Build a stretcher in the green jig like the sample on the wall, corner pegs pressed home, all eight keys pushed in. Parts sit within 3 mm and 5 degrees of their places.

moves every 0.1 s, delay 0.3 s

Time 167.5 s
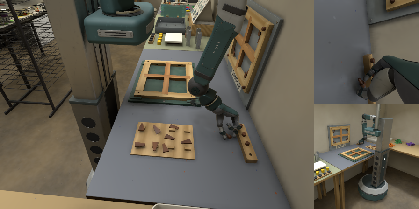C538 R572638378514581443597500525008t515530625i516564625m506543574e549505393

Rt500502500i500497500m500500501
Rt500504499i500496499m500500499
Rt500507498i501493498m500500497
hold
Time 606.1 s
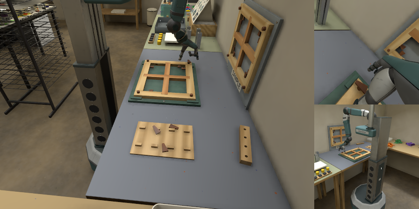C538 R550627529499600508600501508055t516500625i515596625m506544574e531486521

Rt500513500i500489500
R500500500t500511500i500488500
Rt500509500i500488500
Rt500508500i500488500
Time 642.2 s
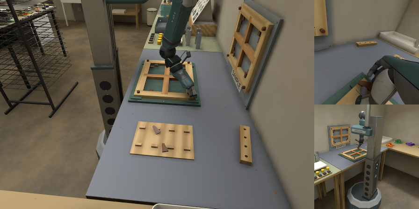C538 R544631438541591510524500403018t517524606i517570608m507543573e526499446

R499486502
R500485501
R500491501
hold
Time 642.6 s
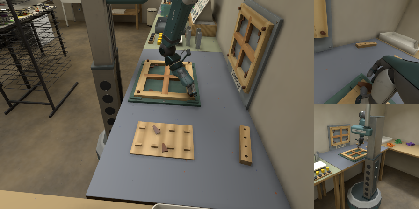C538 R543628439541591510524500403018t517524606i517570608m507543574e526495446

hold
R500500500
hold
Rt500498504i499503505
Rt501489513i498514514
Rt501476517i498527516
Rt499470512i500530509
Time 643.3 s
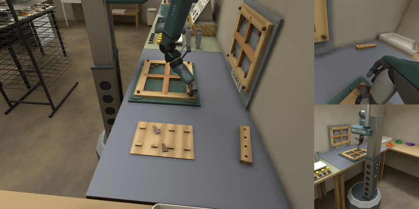C538 R543625439541591511524500403019t517523607i517571609m507543574e526493446

Rt500475505
Rt498486500i501509499
Rt498494499
hold
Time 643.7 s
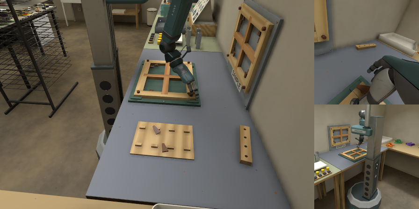C538 R543625439541591511524500403064t517494624i515603624m507543574e526493446

hold
R502503500501504496500t500505501i500494502
R504507499502507492500t500516502i500488502
R504509499502505493500t500516501
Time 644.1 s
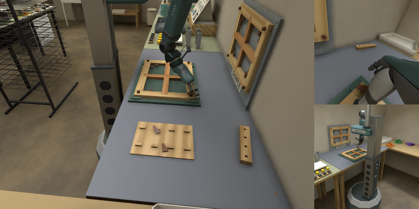C538 R543625439541591511524500403072t515488623i515606624m507543574e526493446

R502509500501502497500t500512500i500488500
R500505500500501499500t500509499i500490499
Rt500512500i500490500
R500500500t500514500i500489500
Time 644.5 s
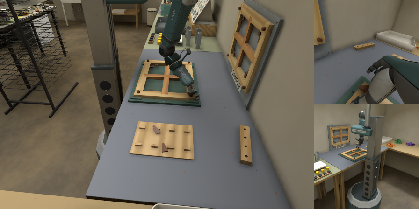C538 R545628439549587509518501402049t516504625i515593626m507543574e526499446

Rt500512500i500488500
Rt500509500i500488500
Rt500508500i500489500
Rt500500499i500497500
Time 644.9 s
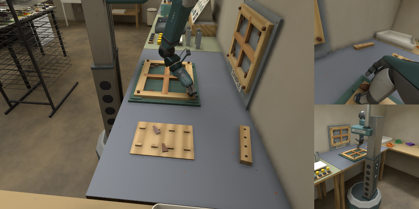C538 R545629439549587509517500401028t515518624i515579626m507543574e526499446

Rt500506499i500493499m500500498
Rt500499500i500498500m499500500
Rt500504500i500494499m500500499
Ri499500500m500500501
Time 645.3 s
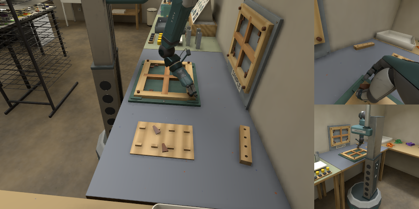C538 R545629439549587509517500402018t515523624i515570625m507543574e526499446

Rt500502500i500497500
R500500499t500499500i500501500
R501500498t500503500i501497500m500501500
R502500496t500500501i500502500
R502500496
R502500496
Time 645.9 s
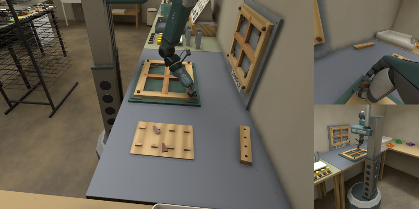C538 R545629438549587509517500401014t515526624i515566625m506543574e526499446

hold
hold
Rt500500499
hold
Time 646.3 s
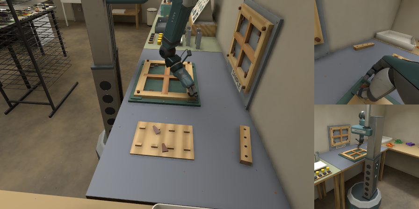C538 R546629437549587509517500401015t515526625i516567625m507544574e526499446

hold
R498500503
R496500505
R493500504500500501500
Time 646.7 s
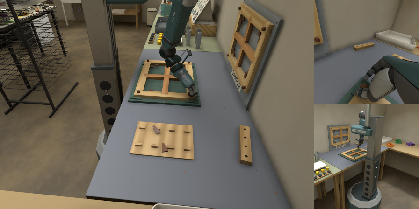C538 R546629437549587509517500401014t515526624i516567625m507544574e526499446

R492500503500500502500
R495500501
R498500500
hold
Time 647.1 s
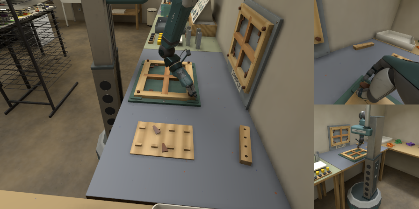C538 R544629438548587509517500401015t515526624i516567625m507544574e525499445

hold
Rt500504500i500496500
R501500499
Ri500496500
Rt500503500i500496500
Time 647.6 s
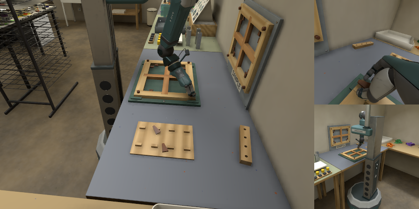C538 R543629439548587509517501401015t515526624i515567625m507544574e525499445

Rt500503500i500496500
Ri500495500
Rt499503500i500495500
Rt499503500i500495500
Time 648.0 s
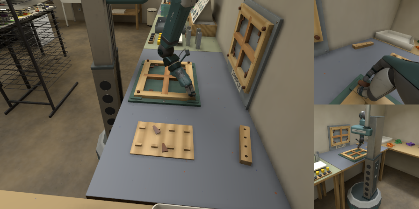C538 R543629438548587509517501401007t516531624i516562625m507544574e525499445

Rt499500500i500499499
Rt500499500
R500500500i500500499m500500499
Rt501501500i500499500
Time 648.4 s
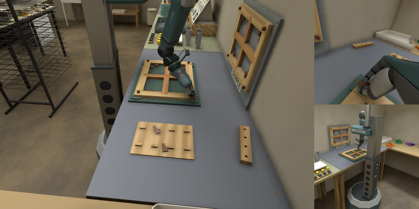C538 R543629438548587509517501401004t515532624i516558626m507544574e525499445

Rt500501500
hold
Rt500501500
Ri500498500m500500499
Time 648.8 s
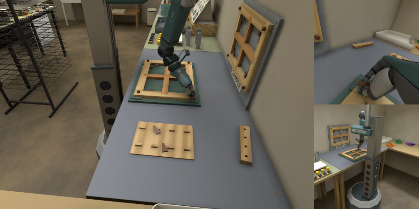C538 R543629438548587509517501401005t515531624i516559625m507544573e525499445

Rt500502500
hold
R500499500
R500495500
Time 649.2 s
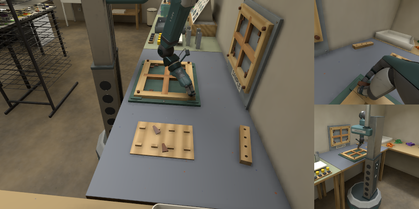C538 R543629438548587509517501401005t515531625i516558626m507544572e525499445

R499491501t500502499
R496491505500501498500
R492495511500502496500
R484505523501504493500
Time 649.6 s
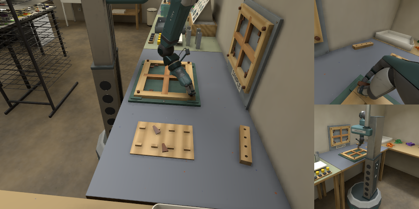C538 R543627438548588509517501401004t515532625i516558626m507544572e525497445

R478514532502506490500
R479519529502505490500
R485519521501503493500
R493515511
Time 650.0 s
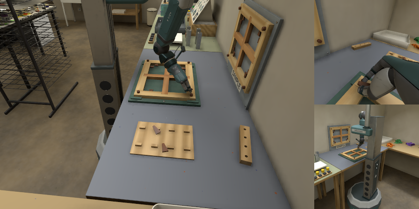C538 R537628447556582507511500401004t515532624i516558626m507544572e526505446

R498510504
R500505500
hold
hold
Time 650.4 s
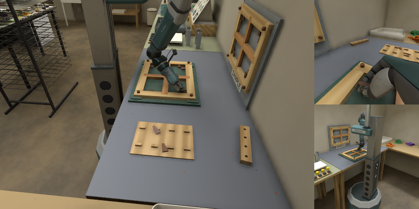C538 R534634453562579506509500400004t515532624i516558626m507544572e525517449

hold
R501502500
hold
R501502500
hold
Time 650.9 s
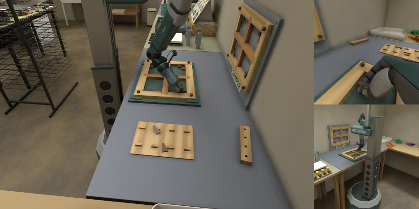C538 R534635453561579506509500400004t515532624i516558626m507544572e525517449

hold
R501501499500498503500
R501499498499496506500
R501500498
R501501499
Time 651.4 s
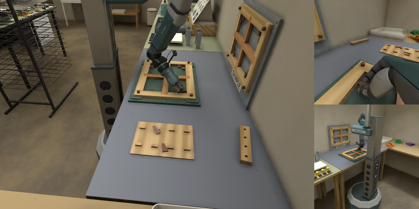C538 R534635453560580506510501400004t516532624i516558626m507544572e525516449

hold
hold
R501501500502499503500
R501500500503499505500
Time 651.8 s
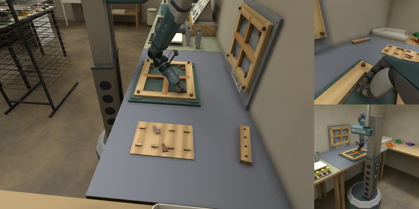C538 R534635452557582507512500401004t516532624i516558626m507544572e525515449

hold
R500501501501500501500
R500502501
hold
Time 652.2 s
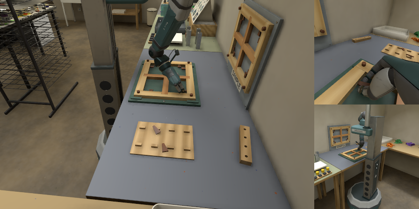C538 R534635452554584510513503401004t515532624i516558626m507544572e526512448

hold
R501502501
R502502501
hold
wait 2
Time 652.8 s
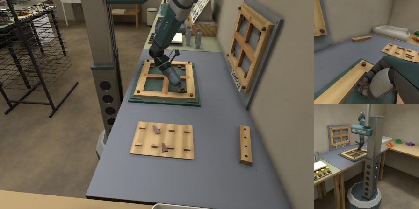C538 R534635452554584510513504401004t515532624i516558626m507544572e526512448

R502502501501499501500
R502502502
R502502502
hold
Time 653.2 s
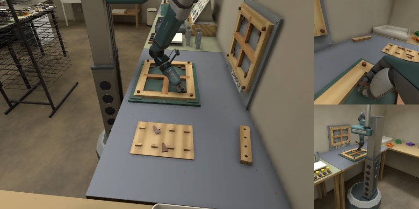C538 R534635453553584511514504401004t515532624i516558626m507544572e526511448

hold
R501502501500502497500
R500502501500504494500
R499501501501505493500
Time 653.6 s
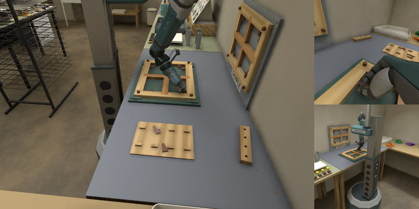C538 R535635453553584511514504401004t515532624i516558626m507544572e527511449

R499501501501504494500
hold
R500500500500501499500
hold
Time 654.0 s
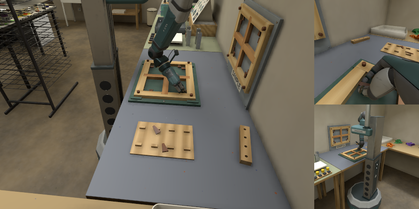C538 R535635453561579508508504400004t515532624i516558626m507544572e526515449

hold
R501500500
hold
R501500500500500500500
R501500500
hold
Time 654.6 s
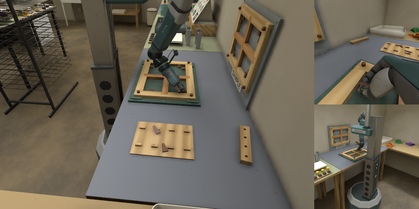C538 R535635453562578508508504400004t515532624i516558626m507544572e526516449

hold
hold
R501500500
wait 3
Rt500501500
Rt500501500i500501500
Rt500498500i500502500
Rt500495500i499505500
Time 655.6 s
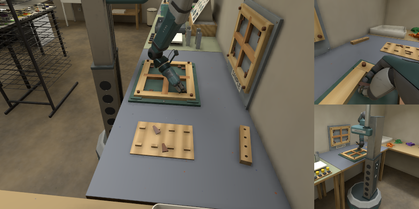C538 R535635453562578508508504400004t515532624i516558626m507544572e526515449

hold
Rt500498500
Rt500501500i499503500
Ri499503500
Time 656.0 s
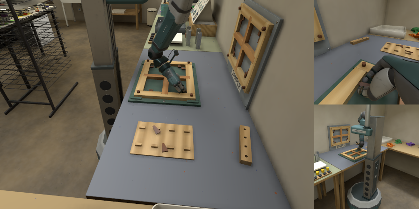C538 R535635453562578508508504400009t515528624i516560625m507544572e526515449

R500498500i499503500
R499495500i499503501
R498490500501501500500
R497484500i500503500
R497484500506505499500i500501499m500500501
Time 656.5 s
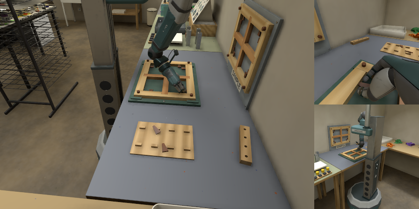C538 R535634453562578508508504400010t515529624i515564626m507544572e526515449

R498491499514511498500m500500502
R498497498520516498500
R498498499523519499500
R497498499523521499500
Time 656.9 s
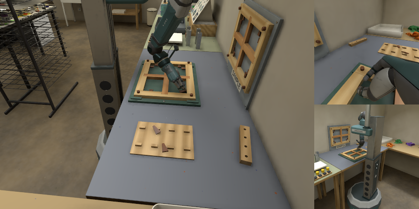C538 R534628453564576510499514401010t515529624i515565625m507544573e526507448

R497498499523522500500i500499500
R497498499522523501500
R498498499521524502500
R498498500520524503500
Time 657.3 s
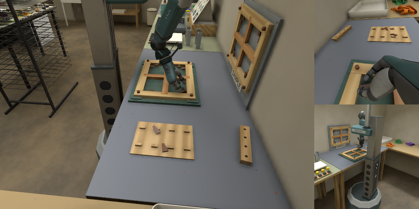C538 R533627453569571514475542413010t515529624i515565625m507544574e527500447

R498498500519525504500
R498497500518526506500
R499496500517526507500
R499496500516526508500
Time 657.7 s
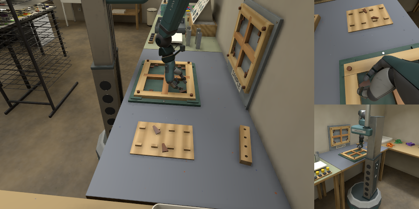C538 R533626453572569509445565448010t515529624i515565625m507544574e528488448

R499497500514525509500
R500497501511522509500
R500497501508517507500
R500498500505510505500
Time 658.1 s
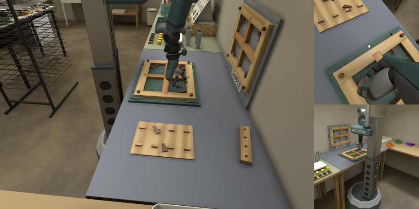C538 R532625452566575499425566489010t515529624i515565625m507544574e528480451

hold
hold
R500501500500500500500
hold
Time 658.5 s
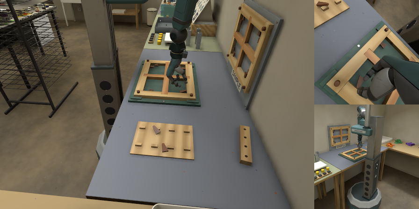C538 R532624452560580494421560507010t515529624i515565625m507544574e529477452

R500500501
R500502501t500488500i500512500
R500506501
R499509501t500489500
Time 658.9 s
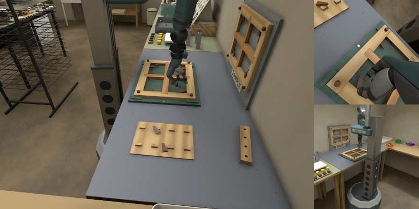C538 R532625452560580494421560507010t515529624i515565625m507544574e529477452

R500510501
R500510501
R500509501
R501507500
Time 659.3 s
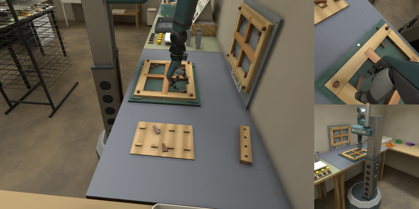C538 R531627453560580494420560507027t515518624i515576625m507544574e530480452

R502503500
R504500500
R504500500
R503500500
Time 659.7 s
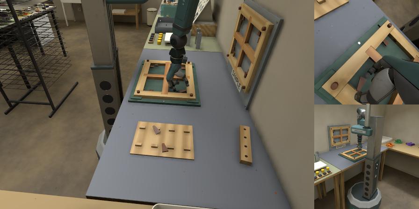C538 R532631453560580494421560507028t515517624i515576625m507544574e530484452

R503500501
R503500502
R503500503
R502501503
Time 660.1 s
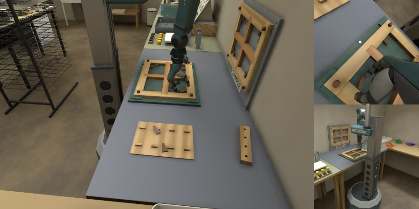C538 R533631453560580494421560507029t515517624i515577625m507544574e531483453

R502501503
hold
R502500501
Ri499499501
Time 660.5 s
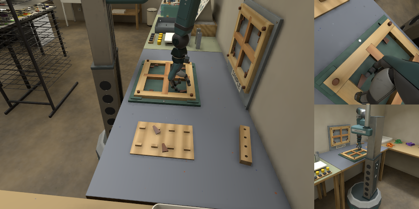C538 R534631454560580495420560507029t515517624i515577625m507544574e532483454

hold
hold
Ri500499500
Ri500499500
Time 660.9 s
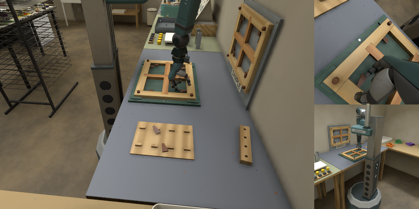C538 R534630455560580495420560507029t515517624i515577626m507544574e532483454

R503500500
R504499500
R504499500
R504499500i500497499
R504499499
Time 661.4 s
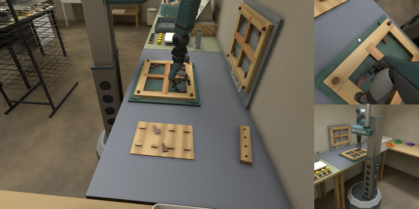C538 R534630455560580495420560507030t515516624i515578626m507544574e532483454

R504498499i501496499
R505498499
R505498499i501493500
R506499499i501492500
